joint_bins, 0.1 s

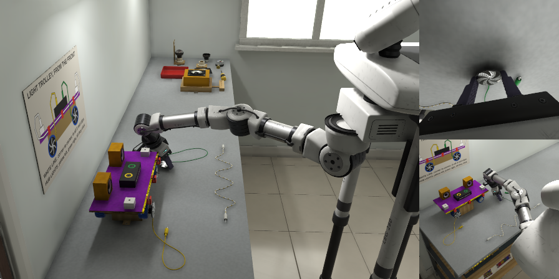R joints 49 92 -111 40 -91 94 -50, 769 -412 16, -33 -26 -91, 64 -77 -1, 50. Torso joints 641. Base. Camera 724 983 868, -8 -88 -47, -100 8 2

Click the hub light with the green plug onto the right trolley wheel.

138 134 132 144 131 128 135 88 128 128 128 128
